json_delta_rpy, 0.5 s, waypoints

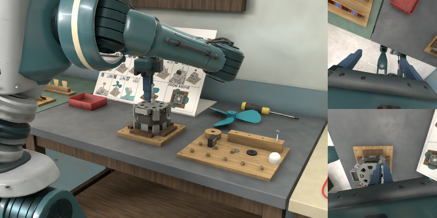R 419 -159 108, 0 -1 -100, 100 4 0, 7. L 319 200 245, 0 0 -100, 0 -100 0, 110. Base. Camera -601 -594 435, 89 33 -32, 35 -93 1

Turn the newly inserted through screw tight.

{"right": {"position": {"x": 1.0, "y": -0.3, "z": -0.1}, "rotation": {"roll": 0.0, "pitch": 0.4, "yaw": 58.7}, "grip": 0.20}, "left": {"position": {"x": 0.4, "y": -0.3, "z": 0.0}}}
